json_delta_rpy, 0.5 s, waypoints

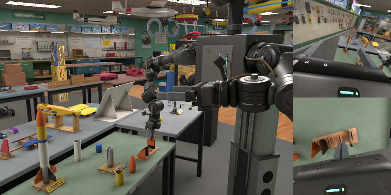R 270 -442 92, 12 -13 -98, -73 -68 0, 1. L 482 312 538, 74 -67 -7, -67 -74 -4, 110. Base. Camera 747 910 668, -31 -93 -22, -95 32 0

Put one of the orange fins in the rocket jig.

{"right": {"position": {"x": 52.4, "y": 14.7, "z": 58.1}, "rotation": {"roll": 0.2, "pitch": 0.2, "yaw": -19.1}, "grip": 0.00}, "left": {"position": {"x": 0.1, "y": 0.5, "z": -0.2}}, "base": {"forward": 0.2, "left": 0.0, "turn_left": 0.0}}
